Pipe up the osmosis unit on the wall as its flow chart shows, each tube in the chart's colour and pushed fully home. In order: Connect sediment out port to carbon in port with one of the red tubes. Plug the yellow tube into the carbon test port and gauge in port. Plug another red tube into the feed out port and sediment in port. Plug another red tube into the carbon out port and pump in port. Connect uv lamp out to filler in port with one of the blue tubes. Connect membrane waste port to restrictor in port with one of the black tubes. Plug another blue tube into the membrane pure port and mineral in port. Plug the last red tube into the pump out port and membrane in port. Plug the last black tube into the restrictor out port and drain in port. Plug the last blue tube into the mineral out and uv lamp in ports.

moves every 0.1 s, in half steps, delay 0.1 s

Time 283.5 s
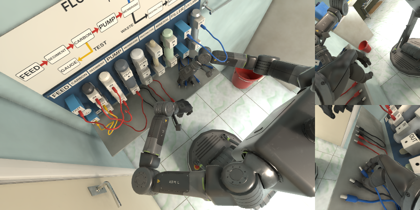C568 R516740380500600500406500467021t515529624i524565625m506565625r490540566l479540559e613694372 L509729324500600501411500455021t515471624i524435625m506435625r490460566l479461559e468676241

Rt500505500m500495500
Rt500505500i500499500m500495500
R503498499t500499500i500502500m500495500
Rm500495500
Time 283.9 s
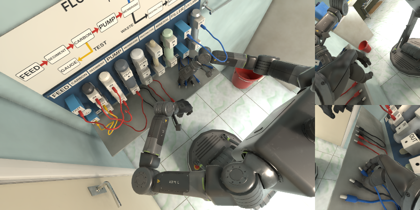C568 R516740380500600500406500467014t515532625i524563625m506559625r490540566l479540559e612694372 L509729324500600501411500455021t515471624i524435625m506435625r490460566l479461559e468676241

Rm500495500
Rt500507498i500498499m500500499
Rt501513497i499495499m500499498r500500497l500500498
Rt501516496i499494499m500497498
